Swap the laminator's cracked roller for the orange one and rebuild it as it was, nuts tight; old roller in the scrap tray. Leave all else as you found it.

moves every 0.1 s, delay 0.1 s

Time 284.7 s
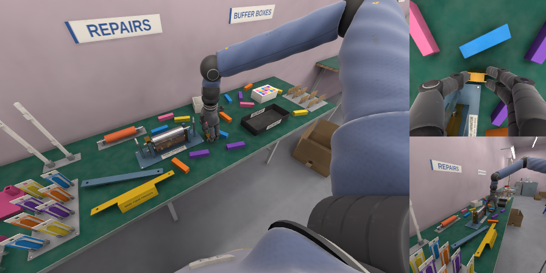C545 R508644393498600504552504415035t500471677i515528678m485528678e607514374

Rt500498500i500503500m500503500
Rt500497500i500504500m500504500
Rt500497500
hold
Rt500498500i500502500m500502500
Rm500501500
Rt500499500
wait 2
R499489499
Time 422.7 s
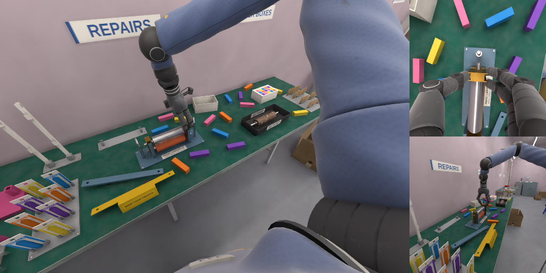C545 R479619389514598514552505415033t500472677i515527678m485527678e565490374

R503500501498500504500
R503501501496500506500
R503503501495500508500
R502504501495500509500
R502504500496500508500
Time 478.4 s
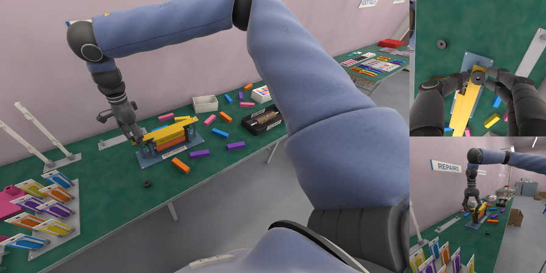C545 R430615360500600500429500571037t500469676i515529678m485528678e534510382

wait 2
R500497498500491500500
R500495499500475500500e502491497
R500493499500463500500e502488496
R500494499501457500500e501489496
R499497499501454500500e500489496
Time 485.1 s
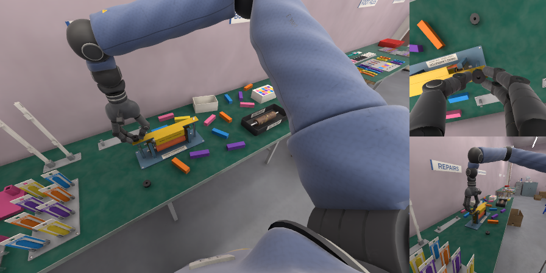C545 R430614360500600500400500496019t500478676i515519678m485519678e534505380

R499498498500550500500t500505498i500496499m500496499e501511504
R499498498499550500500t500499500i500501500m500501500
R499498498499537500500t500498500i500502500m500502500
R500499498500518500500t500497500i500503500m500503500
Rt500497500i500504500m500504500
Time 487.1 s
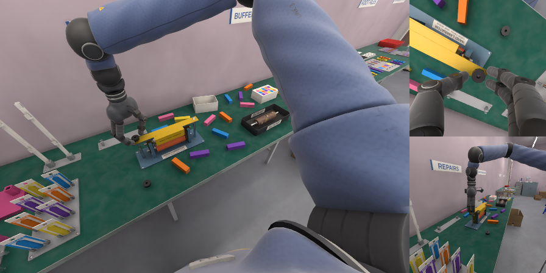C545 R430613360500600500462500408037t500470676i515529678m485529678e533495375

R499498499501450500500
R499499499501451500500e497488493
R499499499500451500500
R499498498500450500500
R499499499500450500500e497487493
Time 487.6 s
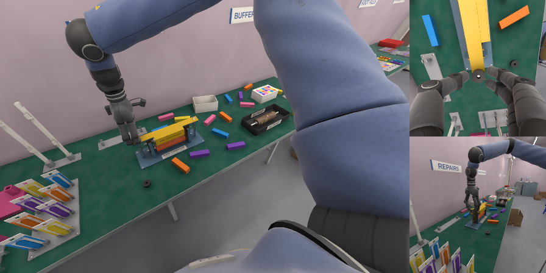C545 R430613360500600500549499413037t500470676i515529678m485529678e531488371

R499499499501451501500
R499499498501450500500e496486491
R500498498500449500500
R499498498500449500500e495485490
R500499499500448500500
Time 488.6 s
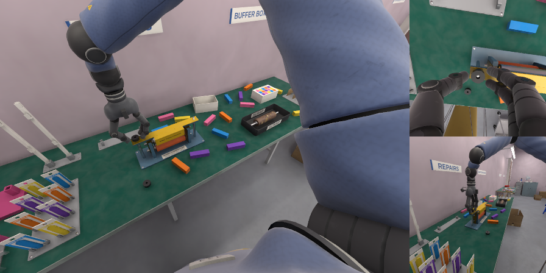C545 R430613360500600500569500572037t500470676i515529678m485529678e526471359

R500500498501448500500t500506500i500494500m500494500
R500500498500448500500i500496500m500496500
R501500499500450500500t500506499i500494499m500495499
R500499500500467500500t500504500i500494500m500495500
R499499499500487500500t500499500e497497496
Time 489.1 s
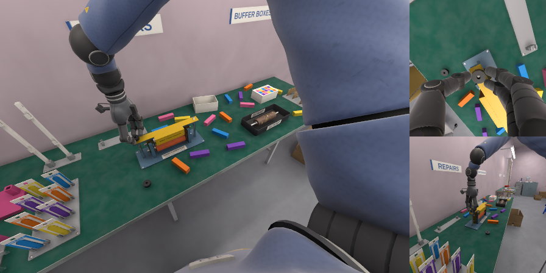C545 R430614360500600500485500599026t500475676i515523678m485524678e522464353

Rt500499500i500496500m500496500
Rt500503499i500498499m500499499
R500499499500502500500t500511497i500493497m500494498
R500499499500519500500t500517494i500489495m500490496
R499499499500539500500i500489496m500489497
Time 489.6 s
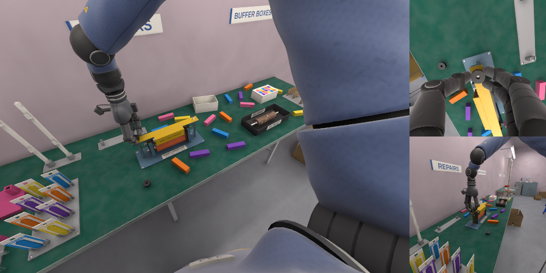C545 R430613360500600500484500599021t500476676i515520678m485520677e523465353

R499499499500550500500t500516494i500487496m500488496e507516516
R499499499500552500500t500518493i500486495m500487495
R499499499500552500500t500520492i500485494m500486495
R499499499500552500500
R499499500500552500500e504516513
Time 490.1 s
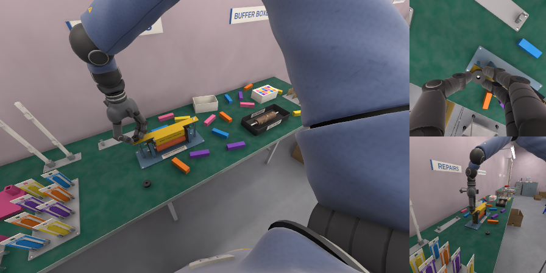C545 R430614360500600500567500574019t500477676i515519677m485519677e527473362

R499498499500552499500
R499498499500552499500
R499499500500552500500
R500498500500552500500e506517512
R500498500500552500500
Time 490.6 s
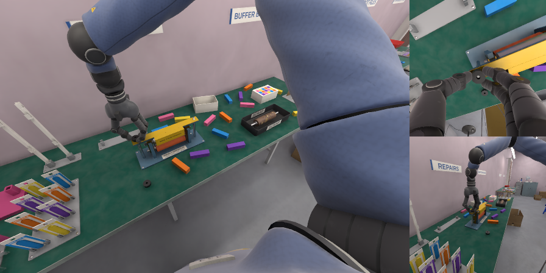C545 R430614360500600500599500489019t500477676i515519677m485519677e530482368

R499499499500551500500e503516510
R500498499500550500500
R500498499500550500500
R500499499500550500500e502515508
R500499499500550499500
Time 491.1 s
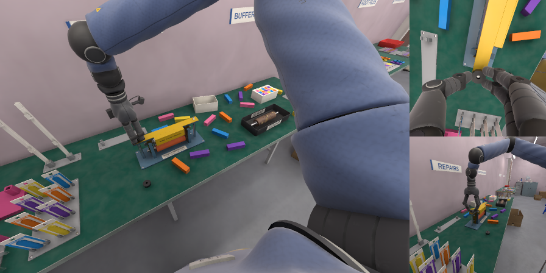C545 R430614360500600500551500414019t500477676i515519677m485519677e532490373

R500498499500550499500
R500499499500550500500e503515508
R500499499500550500500
R500498498500550500500
R500498498500549500500e502514507
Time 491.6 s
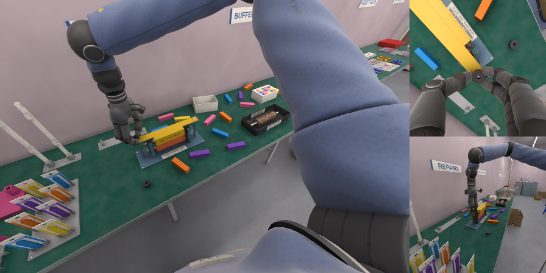C545 R430614360500600500463500407019t500478676i515519677m485519677e533497376

R500499498500549500500
R500499498499550500500e501512505
R500498498499550500500
R500498498500550500500
R499499498500550500500
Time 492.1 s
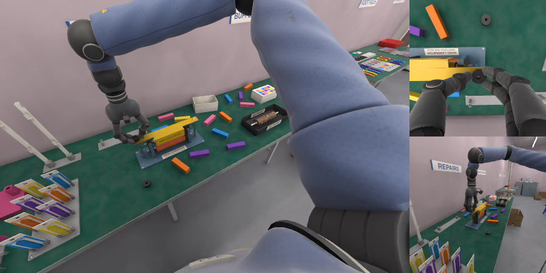C545 R431614360500600500404500471019t500477676i515519677m485519677e534503379

R499498498500550500500t500519492i500486495e500513505
R499498498500549500500t500509497i500493498m500493498
R499499498500550500500t500499500i500500501m500501500e500511504
R499499498499544500500t500498500i500501500m500502500
R500499498499526500500t500498500i500503500m500503500
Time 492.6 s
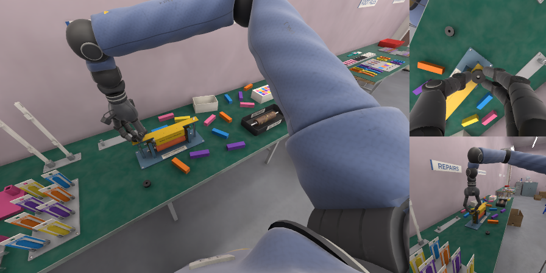C545 R430614360500600500418500557022t500476676i515520678m485520678e534509381

Rt500497500i500504499m500503500
R499499499500501500500t500494500i500508500m500507500
R499499499t500496500i500508500
R499498499501495500500i500505500
R500497499501478500500i500502500
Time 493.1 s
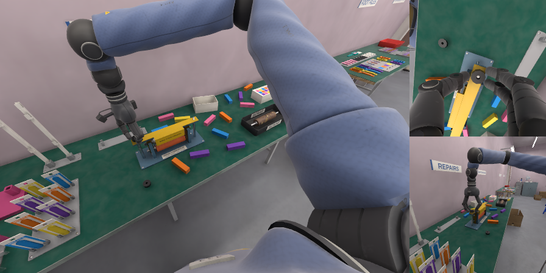C545 R430614360500600500427500568035t500470676i515528678m485528678e534510382

R500496499500460500500e500489496
R500497499500452500500e500487495
R500497499501450500500
R499498499501450500500t500499500
R500498500500450500500e499490496
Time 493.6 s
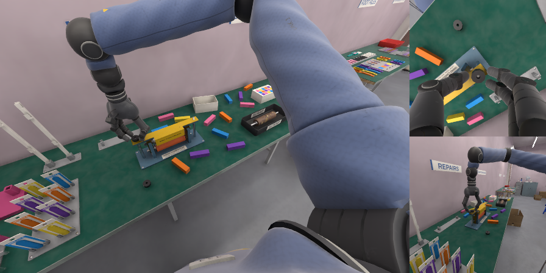C545 R430613360500600500400500500036t500470676i515529678m485529678e534504379

R499499500500451500500
R499498499501451500500
R499500499501450500500e497488494
R499499499500450500500
R499498499500450500500
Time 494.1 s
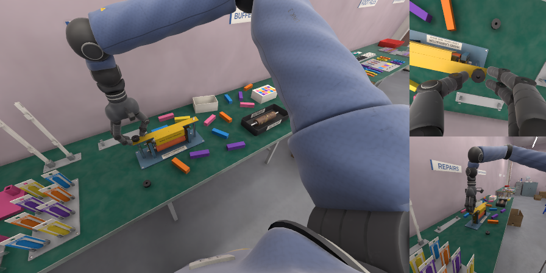C545 R430613360500600500438500421037t500469676i515529678m485529678e533497376

R499498499501451500500e498489495
R499499500501451500500
R499499499500450500500e497487493
R499499499500450500500
R499498498501450500500
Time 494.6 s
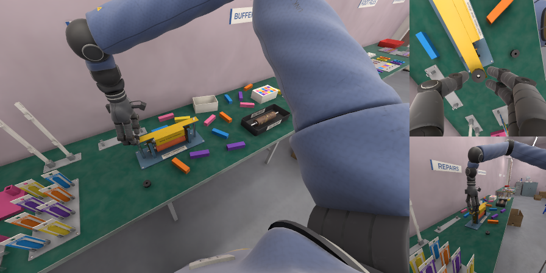C545 R430613360500600500523500403037t500469676i515529678m485529678e532490373

R499499498501450500500e497488493
R499499498500451500500
R499498499500451500500e497486492
R499499499500450500500
R500498498500448500500
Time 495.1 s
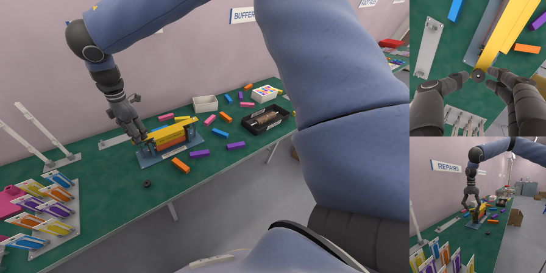C545 R430613360500600500591500458037t500469676i515529678m485529678e529482368

R499499498500448501500e496486490
R500499498500448501500
R500498498501448500500
R500498498501448500500
R500499499500449500500e494486488
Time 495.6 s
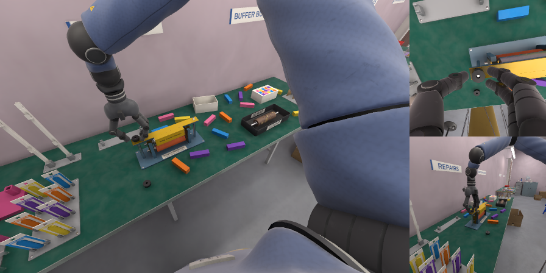C545 R430613360500600500587500550037t500469676i515529678m485529678e527474362

R500500498500448500500
R500500499500448500500t500501500i500499500m500499500
R501500499500448500500t500509500i500491500m500491500e493487488
R500500499500448500500t500511500i500489500m500489500
R500500498500458501500t500501500i500499500m500499500
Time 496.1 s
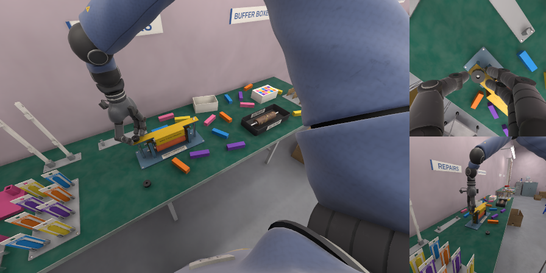C545 R430614360501600500511500599029t500474676i515525678m485525678e523466355

R500499499500478501500t500505497i500497498m500497498
R500499500500493500500t500513494i500492496m500491496
Rt500519492i500486495m500486495
Ri500488496m500488496
R499498499501510500500t500519493i500488496m500488496
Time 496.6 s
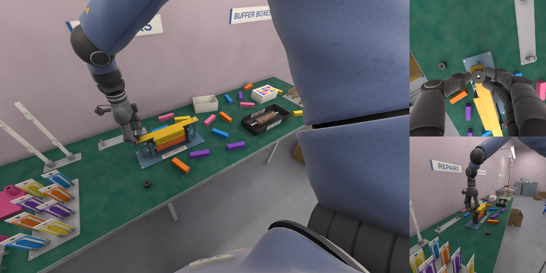C545 R430614360500600500481501598021t500477675i515520676m485520677e522465353

R499498499500530500500e504509509
R499498499500546500500
R499499500500552500500m500487496
R499499500500552500500
R499498500500552500500e506517514
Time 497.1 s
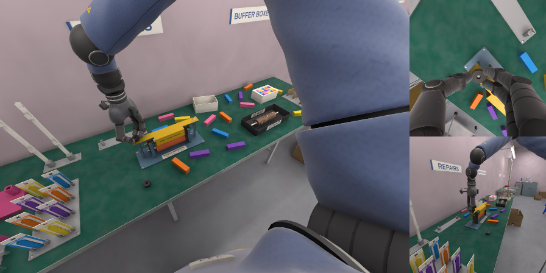C545 R430614360500600500544500590021t500477675i515520676m485520677e526472360

R499499500500553500500
R499499500500553499500
R499499500500552499500e504517512
R500499500500552500500
R500498500500552500500
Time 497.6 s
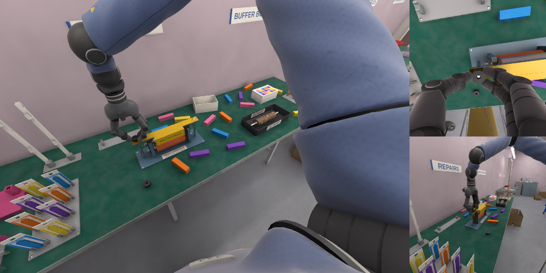C545 R430614360500600500599500516021t500477675i515520676m485520677e529480366

R500499500500552500500e503516511
R500499499500551499500
R500499499500551499500
R500499499500550500500e504516510
R500499499500550500500
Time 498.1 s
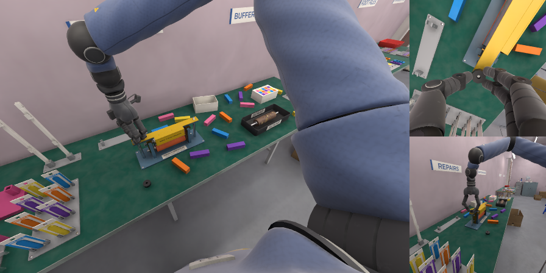C545 R430614360500600500572500430020t500477675i515520677m485520677e531488371

R501499499500550500500
R500499499500550500500e503515508
R500499499500550499500
R500498498500550499500
R500499498500550500500e503515508
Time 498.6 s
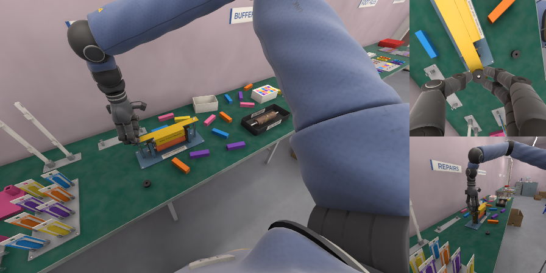C545 R430614360500600500489500401020t500477675i515520677m485520677e532495375

R500499498500550500500
R500499498500549500500
R500499498500550500500e502514506
R500499498500550500500
R499499497499550500500e501513505
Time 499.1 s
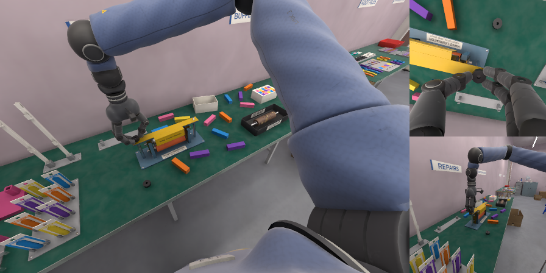C545 R431614360500600500415500448020t500478675i515521677m485520677e534502379

R499499498499550500500
R499498498500549500500
R499498498500549500500t500513496i500491498m500491497e500511504
R499499498500548500500t500504499i500497499m500497499
R498499498500547500500t500499500i500501500m500501500e500502501
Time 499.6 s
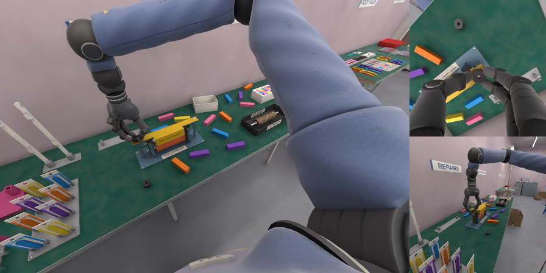C545 R431614360500600500406500534021t500477676i515521677m485520677e534508381

R499499498500536500500t500498500i500502500m500502500e499490496
R499499498500518500500t500498500i500504500m500504500
R499499499500505500500t500497500i500504500m500504500
R500499499
hold
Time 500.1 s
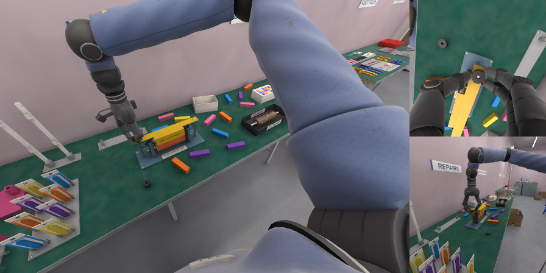C545 R430614360500600500428500570029t500473676i515525677m485525677e534505380

R500499499500489500500i500502500m500502500
R500498499500469500500t500499500m500503500e500492497
R500497499500455500500t500498501i500503501
R499497499500450500500
R499498500501449500500e499488495
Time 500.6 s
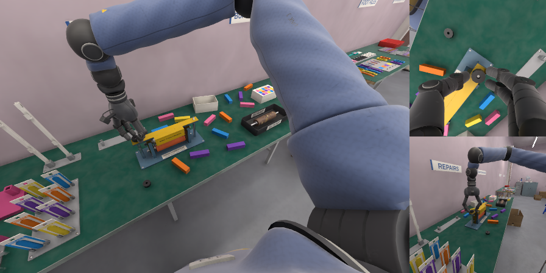C545 R431613360500600500404500530035t500471677i515528678m485528678e534501378

R499498500501449500500t500499500
R500498499501449500500e499487494
R500499499500450500500m500501501
R499499499500449500500e498488494
R499498500500450500500
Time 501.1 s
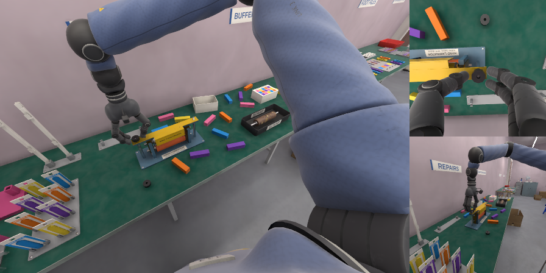C545 R431613360500600500419500442037t500470677i515528678m485529678e533493375

R499498499501450500500e497487493
R499499499500449500500
R499499499500449500500e496487492
R499499499500450500500
R498498499501450500500e496486491
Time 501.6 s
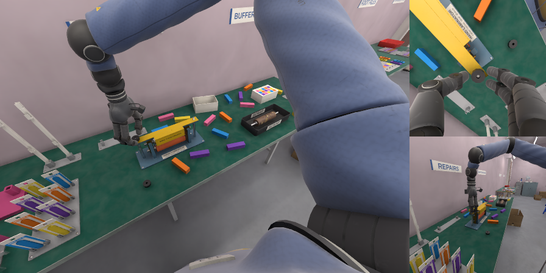C545 R430613360500600500497500400037t500470677i515528678m485530678e531486370

R499499498501449500500
R499499499500449500500e496486491
R499498498500450500500
R499498499500450500500e495486490
R499499498500449501500
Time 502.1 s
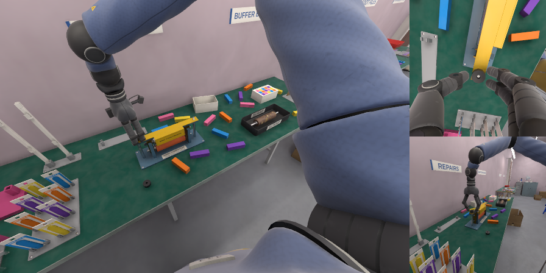C545 R430613360501600500578500438037t500470677i515528678m485530678e528478365

R500500498500449501500e495487490
R500500498501450500500t500504500i500497500m500496500
R499500498501450500500t500512500i500489500m500488500
R500500498500450500500t500505499i500496500m500496499e493488489
R500500499500460500500t500502500i500498500m500497500
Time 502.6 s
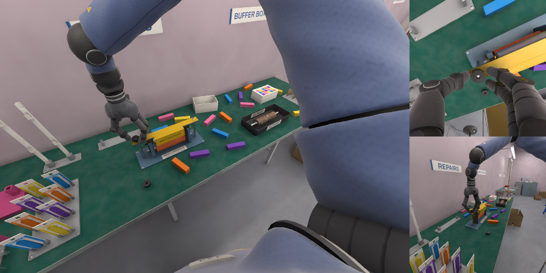C545 R430614360500600500597500525024t500476677i515523678m485523679e525470359

R500499499500480500500t500503499i500499499m500498499
Rt500512497i500492498m500491498
Rt500519493i500486495m500485495
Rt500523491i500484495m500482494
R500499499500511500500
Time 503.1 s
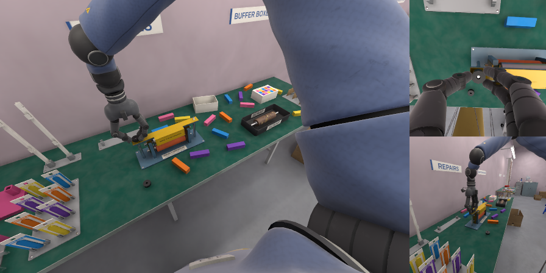C545 R430614360500600500587500550021t500477677i515520677m485521678e524469357

R500499499500531500500t500522491m500484494e505511509
R500499499500546500500
R500499499500550500500
R500499499500551500500e506517514
R500499499500551500500
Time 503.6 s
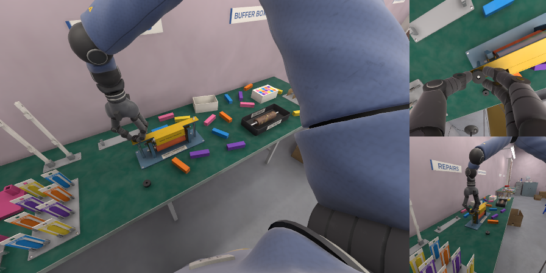C545 R430614360500600500599500487020t500478677i515519677m485521678e527475363

R500499498500551500500
R500499498500551500500e504518513
R500499498500551500500
R500499498500551500500e503516510
R500499498499551500500
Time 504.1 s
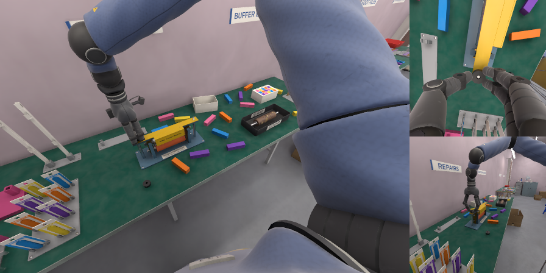C545 R430614360500600500548500412020t500478677i515519677m485520678e530484369

R499499498499551500500e503517510
R499499498500551500500
R499499498500551500500e502516509
R499499498500551500500
R499499498499551500500e502517509
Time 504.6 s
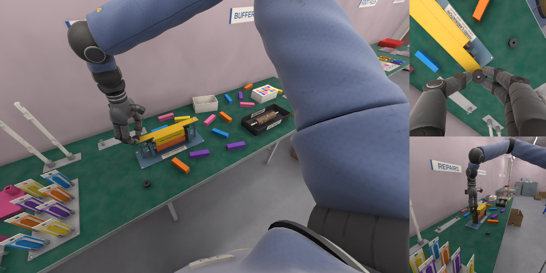C545 R430614360500600500459500409020t500478677i515519677m485520678e532491373

R499499499499551500500
R499499499500551500500e502516508
R499499498500551500500
R499499498500551500500e501514506
R499499499500551500500
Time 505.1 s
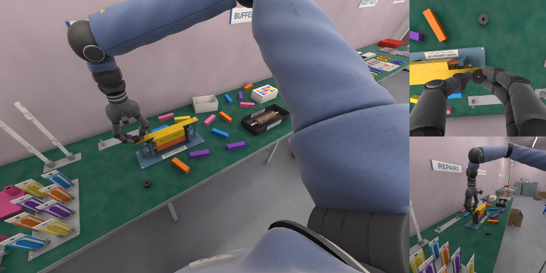C545 R431614360500600500402500478020t500478676i515520678m485521678e534499377

R499499499500550500500e501513506
R499499499500549500500
R499499499500541500500
R499499499500522500500
hold
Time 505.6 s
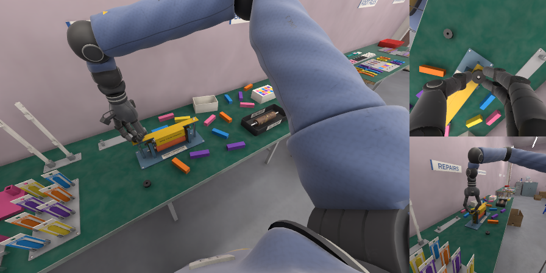C545 R430614360500600500417500556020t500478676i515520678m485520678e534505380

hold
Rt500517493i500489496m500487496e500498499
R500499500500500500500t500507498i500496499m500495499e500494497
Rt500499500i500501500m500501500e500491496
Rt500498500i500502500m500502500
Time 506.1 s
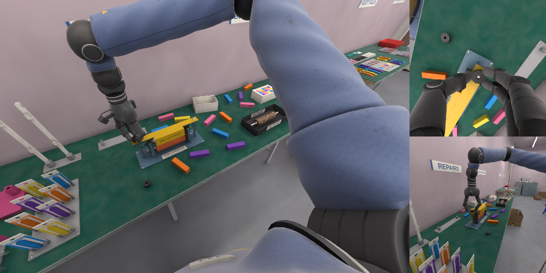C545 R430614360500600500418500557021t500477677i515520678m485521678e534502379

Rt500497500i500503500m500503500
R499499499t500497500i500504500m500504500
Rt500494500i500507500m500506500
hold
Rt500497500
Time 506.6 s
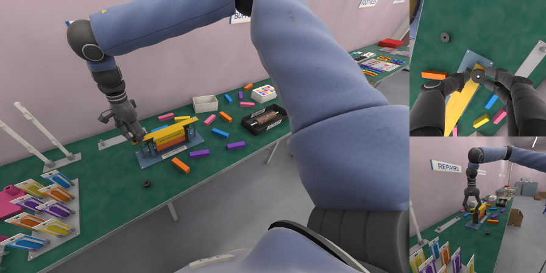C545 R430614360500600500418500557033t500471677i515527678m485527678e534501378

hold
hold
hold
R500489499e501485494
R500479498500499500500e502471487
R500470496500495500500e503469486
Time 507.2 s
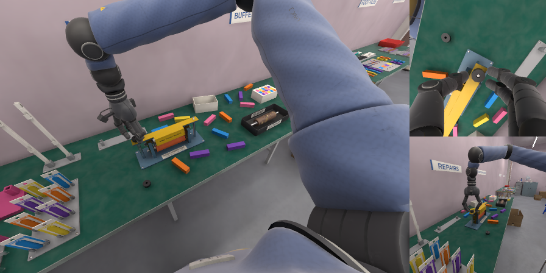C545 R430610359500600500418500557037t500469677i515529678m485529678e534495375

R502472493500489500500
R504481488500478500500
R506494482500466500500e502489494
R507507478500458500500e499493496
R507514475500454500500e498497498
